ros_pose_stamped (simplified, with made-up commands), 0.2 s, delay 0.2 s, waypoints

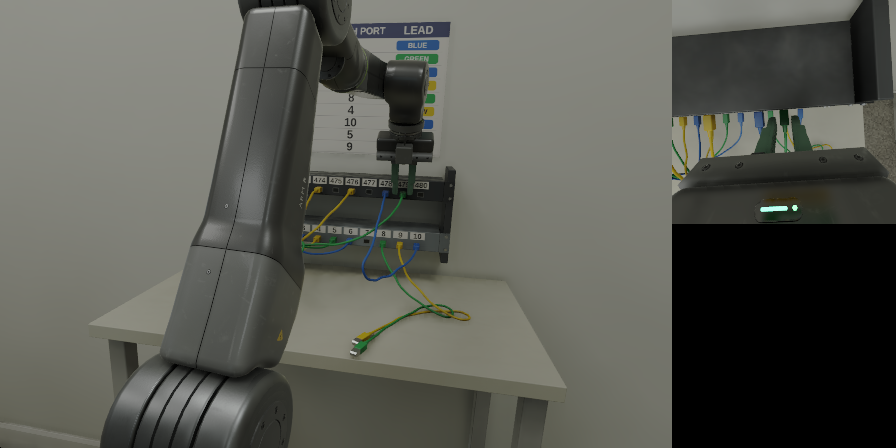R 688 84 1029, 35 13 -93, 35 -94 0, 20. Base. Camera -145 -244 1144, 84 50 -22, 51 -86 3
pose: {position: {x: 0.6876, y: 0.0835, z: 1.0289}, orientation: {x: -0.966, y: -0.173, z: -0.187, w: 0.032}}
gripper: {position: 0.0204}
base: {forward: 0.0000, left: 0.0000, turn_left: 0.000}

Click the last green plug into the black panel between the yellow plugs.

pose: {position: {x: 0.6240, y: 0.0612, z: 1.0539}, orientation: {x: -0.934, y: -0.322, z: -0.147, w: 0.050}}
base: {forward: 0.0000, left: -0.0005, turn_left: 0.000}
